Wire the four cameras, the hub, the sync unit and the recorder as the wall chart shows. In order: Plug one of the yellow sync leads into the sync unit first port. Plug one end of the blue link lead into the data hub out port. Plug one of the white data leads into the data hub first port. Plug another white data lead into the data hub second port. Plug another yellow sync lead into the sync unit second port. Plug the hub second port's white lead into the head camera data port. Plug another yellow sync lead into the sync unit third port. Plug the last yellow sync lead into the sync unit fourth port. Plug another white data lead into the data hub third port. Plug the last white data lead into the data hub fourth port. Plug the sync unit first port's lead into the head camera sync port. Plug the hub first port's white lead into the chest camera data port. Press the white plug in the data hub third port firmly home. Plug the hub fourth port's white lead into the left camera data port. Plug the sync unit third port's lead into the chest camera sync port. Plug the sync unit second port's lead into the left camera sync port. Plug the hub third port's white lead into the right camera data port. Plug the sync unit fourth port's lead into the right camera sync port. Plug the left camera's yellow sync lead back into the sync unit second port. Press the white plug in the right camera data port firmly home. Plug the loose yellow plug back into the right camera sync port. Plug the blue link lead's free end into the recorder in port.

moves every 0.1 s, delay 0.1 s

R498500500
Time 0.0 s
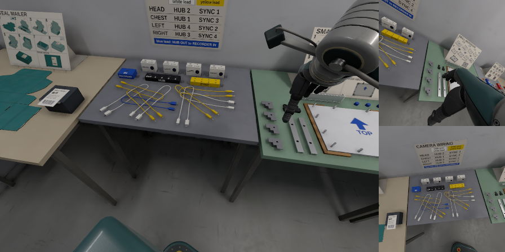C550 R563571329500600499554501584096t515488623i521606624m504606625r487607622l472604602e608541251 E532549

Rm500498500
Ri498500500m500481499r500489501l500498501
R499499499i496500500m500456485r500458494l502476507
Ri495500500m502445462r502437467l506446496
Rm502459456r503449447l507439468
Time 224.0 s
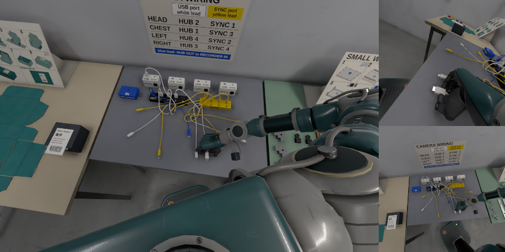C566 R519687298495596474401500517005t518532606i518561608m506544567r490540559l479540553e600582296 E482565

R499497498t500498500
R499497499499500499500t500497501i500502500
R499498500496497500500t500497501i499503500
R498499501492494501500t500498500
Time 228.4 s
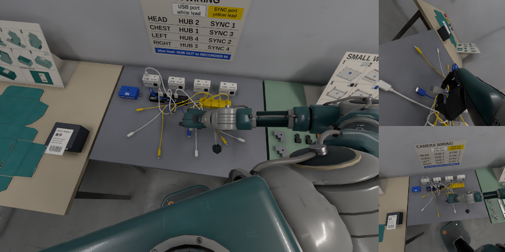C566 R500665327495593537401491509005t518533607i519560609m507545562r490543556l478542551e599589292 E482565

R487502521520503501500t502517490i504483489
R489502521520504501500
R492502522520504500500
R494501522520504499500i503483490
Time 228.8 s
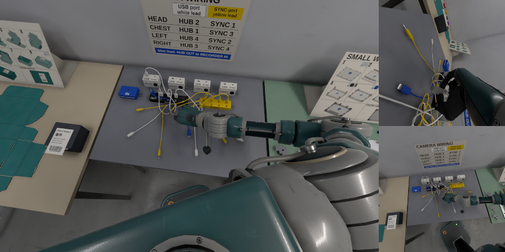C566 R494666337496579561401487511005t519533606i519560608m507545562r490543556l478542551e594601284 E482565

R495500523520503500500e484526477
R496499523520503500500e483525476
R498499524519504500500
R499500525515504499500t500515492i503485491
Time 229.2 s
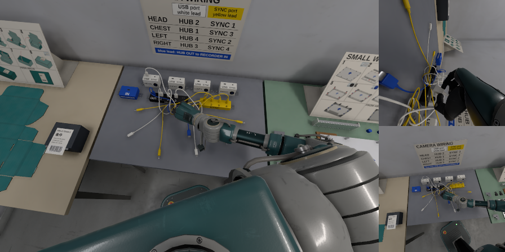C566 R492665349500557582402483511005t520533607i518560608m507545562r490543556l478542551e585615273 E482565

R499500527512503499500t500516491i503484490
R499500529508501500500i503485491
R499502528505501500500t499511495i502488494r499501500
R499503527t499508496i501491495
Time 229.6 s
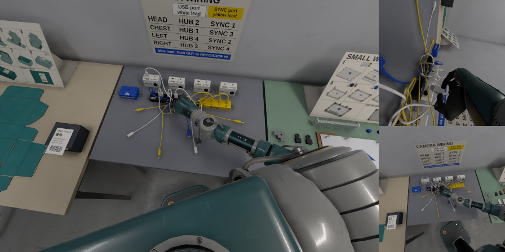C566 R493665361503544590402482512005t519533607i519560608m507545562r490543556l478542551e577621271 E482565

R499505524
R499505520
R499505514
R499504509
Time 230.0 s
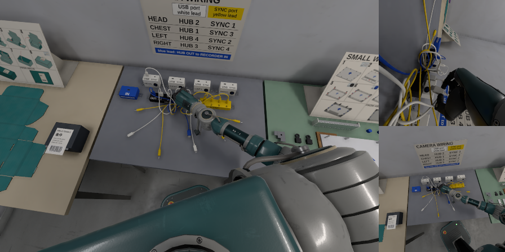C566 R492668371504543590402482513005t519532607i518560609m507545562r489543556l478542551e572623273 E482565

R499503504
R499502501
hold
hold
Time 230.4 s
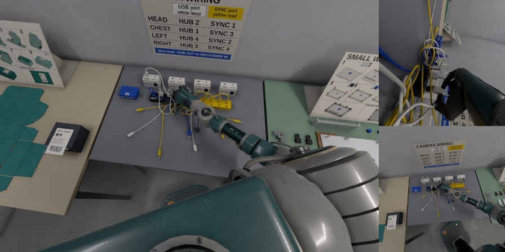C566 R492669373504543590402482513005t519532607i518560609m507545562r489543556l478542551e570624273 E482565

hold
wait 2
R499501499501500498500
R499502498502499496500e501499503
R499505498502499496500
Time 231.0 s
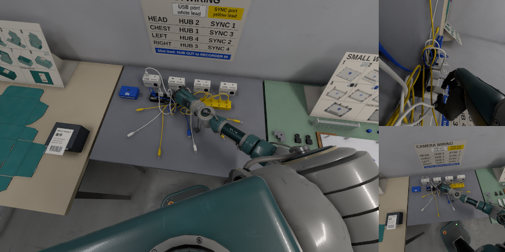C566 R492670373504542591402484512005t518532607i518560609m507545562r489543556l478542551e570624273 E482565

R500507498502500497500
R499508498
R499507498e493504496
R500506499
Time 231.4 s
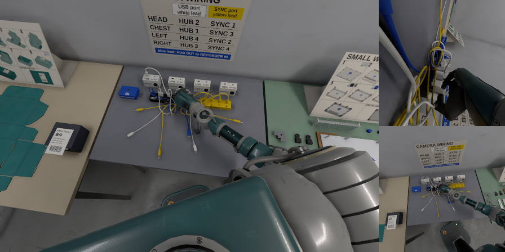C566 R492672373505540591402486512005t518533607i518560609m507545562r489543556l478542551e567626271 E482565

R500507498t501509496i502490495
R499507497t501511495i502488494e500500502
R499506497t502513494i503486493e504497506
Rt502514493i503485491e503498505
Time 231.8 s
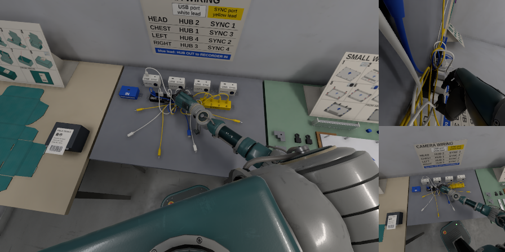C566 R492673373505540592402486512005t517533607i519560609m507545562r489543556l478542551e566626273 E482565

Rt502516492i503484490
Rt501518490i501482488
Ri504482489
hold
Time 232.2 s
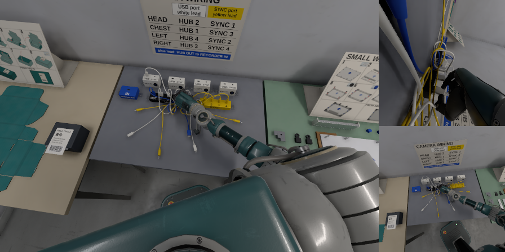C566 R492674373505540592402486512005t517533607i518560609m507545562r489543556l478542551e567626273 E482565

hold
R501505498499500497500
R503505497499500496500
R504504497499500495500
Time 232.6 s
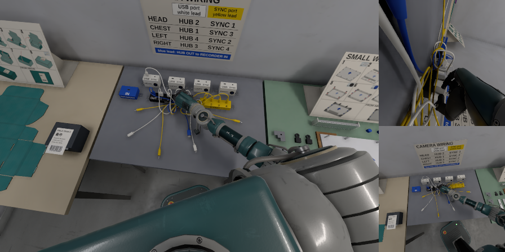C566 R493674373506540591401487512005t517533607i518560609m507545562r489543556l478542551e567626273 E482565

R504505497
R503505497500500497500
hold
R499505498
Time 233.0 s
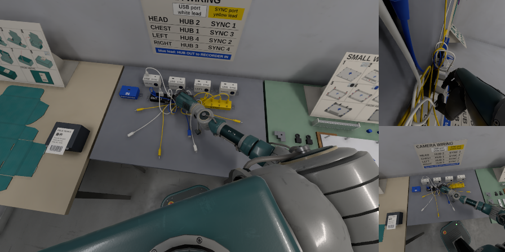C566 R493674373507540591401490512005t518533607i518561609m507545562r489543556l478542551e569625274 E482565

R496506499
R496506499
hold
hold
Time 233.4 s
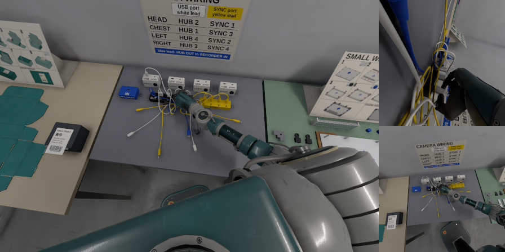C566 R492674373507540591401490512005t518533607i518560609m507545562r489543556l478542551e567625274 E482565

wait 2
R498504498
R498501498
R497497499
R497493501499500500500
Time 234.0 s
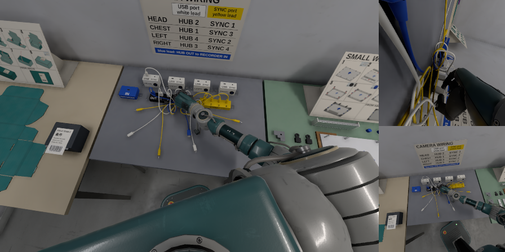C566 R492674373507540591401490512005t518533607i518560609m507545562r489543556l478542551e568625275 E482565

R497493505498499502500
R497495509497499505500
R497498511496499506500t501514492i502485491
R497500512496499507500t501509495i502490494r500500499
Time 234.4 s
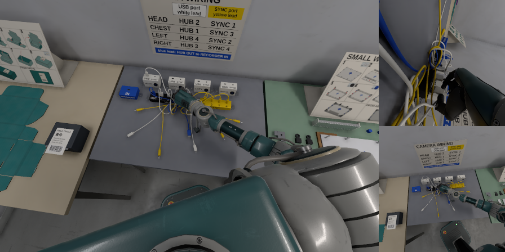C566 R491672375504544590402486511005t518533607i519560609m507545562r489543556l478542551e569623277 E482565

R496502514496499507500t501511495i499489494
R496507512495499506500t502513493i496489493
R496502512497500505500t502515492i500486491
R498500507498500504500t502513493i502487492
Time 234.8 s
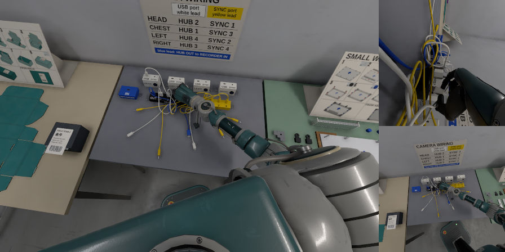C566 R490673379498549587403478510005t517532607i519559609m507545562r490543555l478542551e564626276 E482565

R498501502t502515492i501486491
R499503501t502516491i500485490
Rt502518490i503483489
Rt502519489i504482488
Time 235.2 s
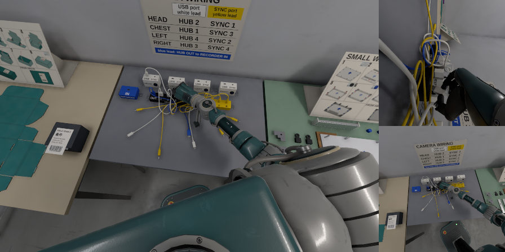C566 R490674381496551586404475510005t518532607i518559609m507545562r490543555l478542551e560628275 E482565

hold
hold
R499498501
hold
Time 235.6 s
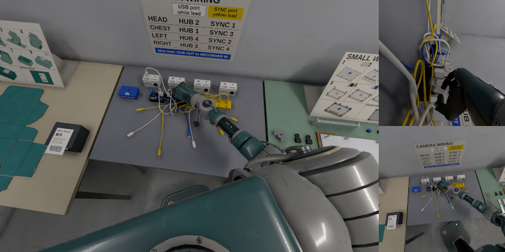C566 R490673381496551586404475510005t518532607i518559609m507545562r490543555l478542551e560628275 E482565

hold
hold
hold
R500498499501501498500
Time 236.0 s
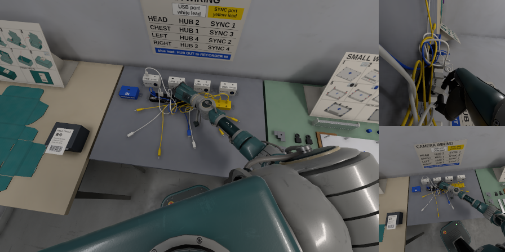C566 R490673381496551586404475510005t518532607i518559609m507545562r490543555l478542551e560627275 E482565

R500496497503502496500
R501494493506502493500
R501492487507502490500e524486512
R502492484508501489500e526484514
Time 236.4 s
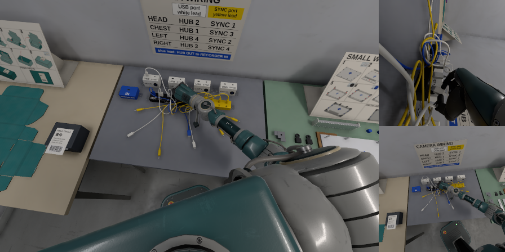C566 R490672379501546589402481511005t518532607i518559609m507545562r490543555l478542551e566624277 E482565

R503493484508501489500t502518490i503483489
R501495487506501492500t501513493i502487492
R500496491504501494500t501510495i502490494
R500498495
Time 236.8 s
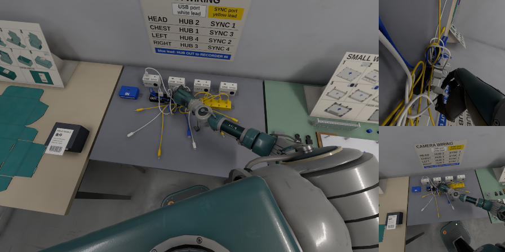C566 R491669374508537593401493511005t518532607i518559609m507545562r490543555l478542551e572621279 E482565

hold
hold
R499499499
hold
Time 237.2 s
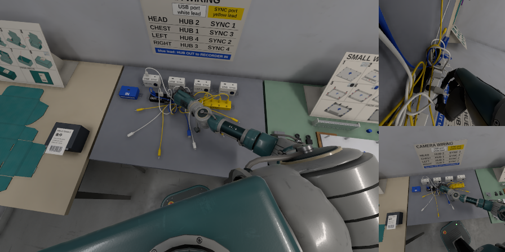C566 R492669373508536593401495511005t518532607i520559609m507545562r490543555l478542551e572621279 E482565

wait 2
R499500499500500501500
R499501498500500503500
R499504498500500505500
R500507497499500505500
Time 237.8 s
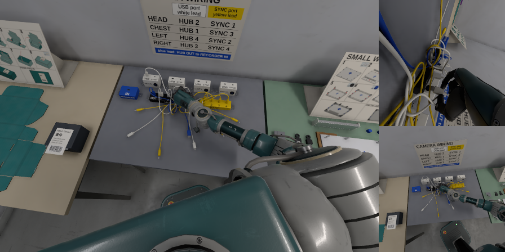C566 R491669373507536593401492511005t518532607i520559609m507545562r490543555l478542551e571623277 E482565

R500508498
R500507498
R500507499
R500506498
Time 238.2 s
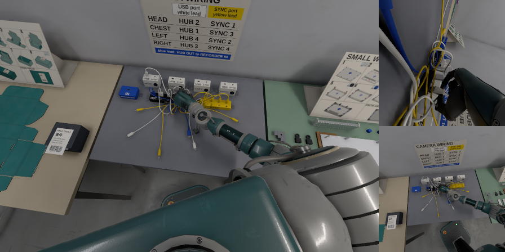C566 R492672373506537593401488511005t517532607i520559609m507545562r490543555l478542551e568625274 E482565

R499506497
R500507497t502512494i501488493r500500501
Rt502514493i501486492
R501505498t503515492i501484490
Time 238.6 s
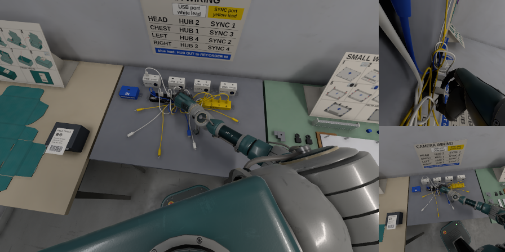C566 R492674373506537593401488511005t516533606i520560609m507545562r490543556l478542551e568625275 E482565

Rt504517491i502483489
Rt504518490i502481488
R501504498
hold
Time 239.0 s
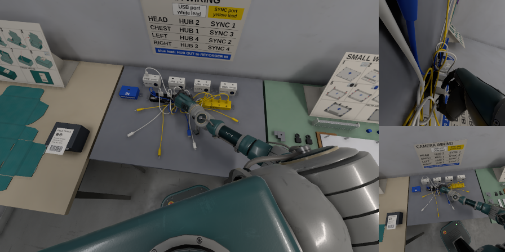C566 R492674373506537593401488511005t514533606i519560609m507545562r490543556l478542551e568625275 E482565

hold
R501503498i503481488m500500501
R501501498t504513493i502486491m500499503r500499502l500499501
R501500498t503504498i500496496m500499506r501496504l501499503
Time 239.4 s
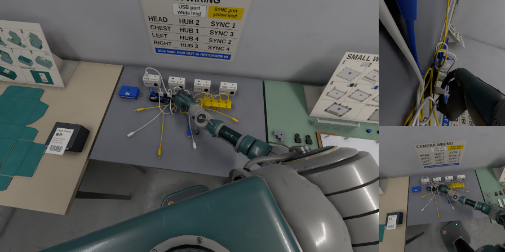C566 R492674373506537593401488511005t515533606i519560609m507545562r490543556l478542551e568625275 E482565

R501499499t502497501i498503498m500499510r500498508l501497506
R501496500498500498500t502496502i496504499m500499509r500499507l501498507
R499490501497500497500t502496501i498504499e505496504
R497485502497499497500t502497500i499502500r500500502e511489516
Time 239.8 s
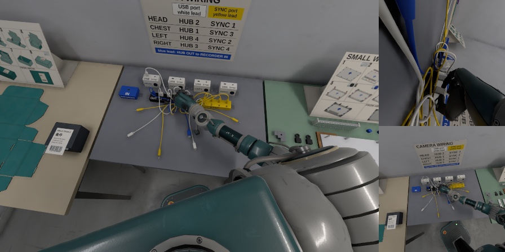C566 R492674372506539592401489511007t517531607i518563608m507543572r490540563l479539557e568625274 E482565

R498487501496499497500t501499499r500500501l500500501e516483525
R500493500497500497500i500499500r500500501
Rt499501500
Ri500499500
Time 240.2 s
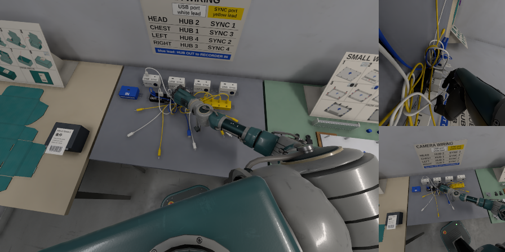C566 R492669373508543590401494511010t518529606i518565608m507543574r490540566l478539559e573620281 E482565

Rt499503500i500497500
Rt500505500i501495500
hold
Ri500495500
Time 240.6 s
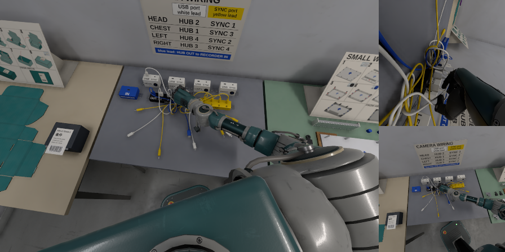C566 R492670373508543590401494511004t517533607i518561608m507543574r490540566l478539559e573620281 E482565

Ri500495500
Rt500501500i501495500
Rt500502500i501495500
Rt500503500i501495500
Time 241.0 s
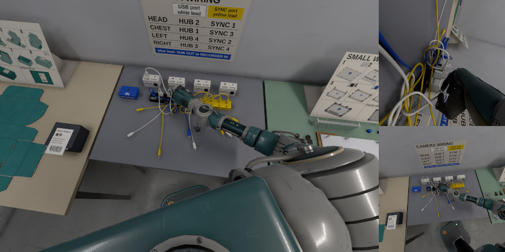C566 R492670373508543590401494511000t518535607i519555608m507543574r490540566l478539559e573620281 E482565

Rt500503500i500495500
Rt500500499i500498499
Rt501505497i501494497m500500498r500500498l501501499
Rt501510495i502491494m500500497r500500497l501500497
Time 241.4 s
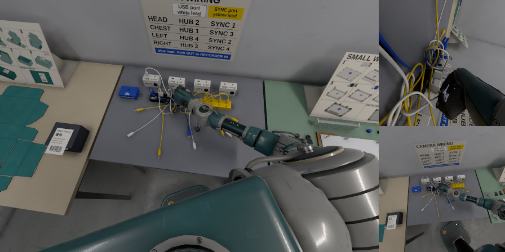C566 R492670373508543590401494511000t517536607i519552609m507543574r490540566l478539559e573620281 E482565

Rt501511495i502490494m500500497l501501497
Rm500500497r500500497
R499500499t501508496i502492495m500500497r500500497l501500498
Rt501506497i501495497m500500497l500500498
R499501499t501505498m500500497r500500497l500500498
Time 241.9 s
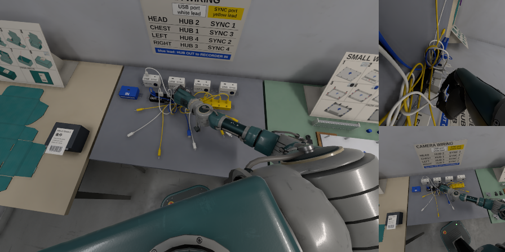C566 R492669373508543590401494511000t517537606i519551608m507543569r490540561l479540555e573620281 E482565

R499503499t501506497m500500497l500500498
R499505498i502493496m500500497r500501497l500501498
R499508497t501508496m500500497l500501498
R500510497t502509496i501491495r500501498
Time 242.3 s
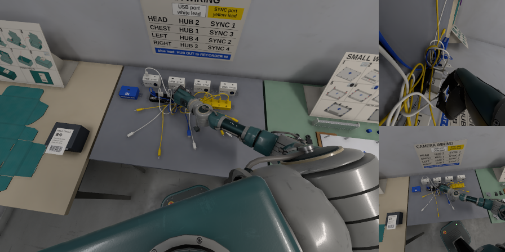C566 R491670374508542590401494511000t517537606i522552609m507543565r490541558l479540553e572621281 E482565

R502513497t501509495i498490494m500501498r500501498l500501499
R502512497t502509495i499490493l500501499
R501510497m500501499r499501499
R501511497r499502499
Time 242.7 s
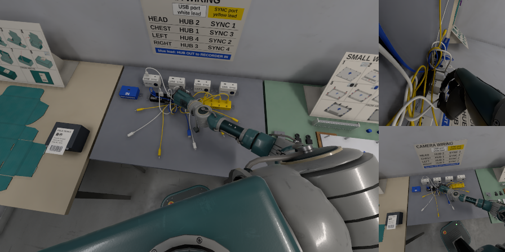C566 R491672374508542590401494511000t515538605i520552608m507544563r490542556l478542551e570622280 E482565

hold
hold
hold
Rt503508497i501492495m500500501r500500501
R501509497t503502499i501499498m500499505l501499503
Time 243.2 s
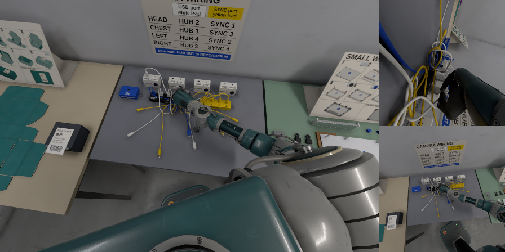C566 R491672374508542590401494511000t515538605i519552608m507545563r490543556l478542551e570622280 E482565

R501508497t502495501i499508500m499501507r500498505l501497505
R501506496t502492502i498510500m499499509r500497508l500498504
R500501496t501491502i498511501m500499507l500499503
R499495496t502493502i498509502r500499505l500500502
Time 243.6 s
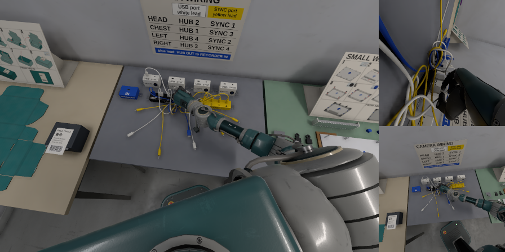C566 R491672373508543590401494511003t516534605i519559606m506544571r490540562l478539556e571621280 E482565

R498489494t501495501i497506501
R498484491500500500500t500498500i499500500l501500502
R497483488498501501500t499501500i500498500
R494484488496503501500l501500502
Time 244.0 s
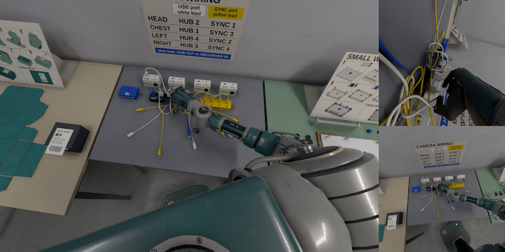C566 R491668370508544590401494512012t518528607i517566608m507543574r490540566l478539558e575618281 E482565

R491486489494505501500t500502500i500498500
R489489490491507501500l500500501
R486493493488509502500
R484495495486510503500
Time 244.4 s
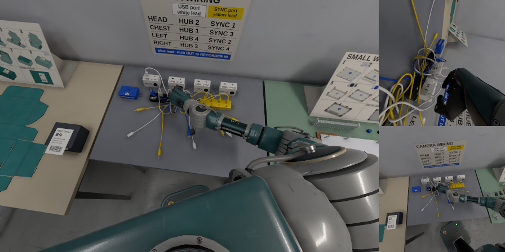C566 R488663367513551585402494518009t517530607i518564608m507543574r490540566l479539559e576616285 E482565

R484496497486511503500
R484496497486511504500
R484498497486511505500
R484499497486511505500
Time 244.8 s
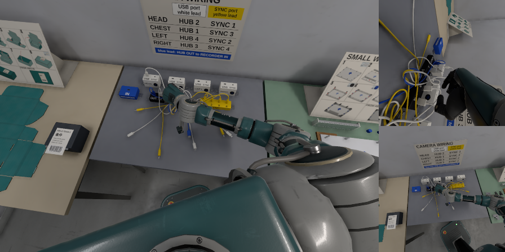C566 R482663364523569568407495536008t518530607i518563608m507543574r490540566l478539559e567617291 E482565

R485500498486511506500
R485501498486511507500
R485502497487511507500
R484502497487511507500
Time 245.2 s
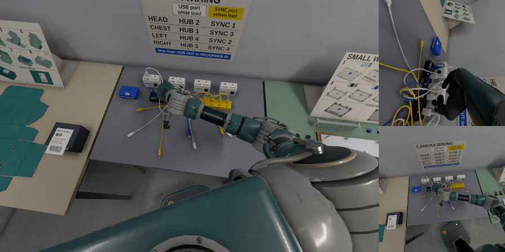C566 R476663363525583549414496551008t518530607i518563608m507543574r490540566l478539559e558619293 E482565

R484503497487512508500
R484502498488512509500
R485503497489511510500
R486502497489511510500
